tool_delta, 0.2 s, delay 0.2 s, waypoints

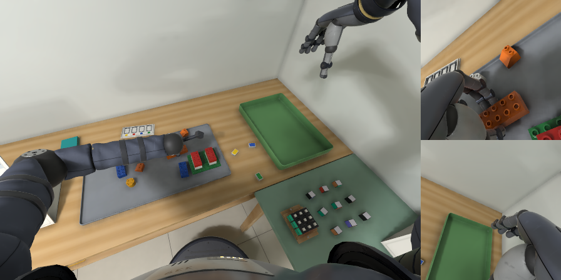R 266 233 428, 0 100 0, -7 0 100, 96, tips 15 -12 123, 21 106 124, 4 106 125, -13 107 122, -28 104 102. L -152 642 413, 0 100 0, 41 0 -91, 28, tips 15 -25 124, 23 -68 125, 6 -68 125, -10 -40 66, -21 -39 59. Camera 666, 0 81 59, 100 0 0

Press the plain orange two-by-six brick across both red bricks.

R501500500 L501501489501500501484t502473492i499513497m500511496r500500495l501500496
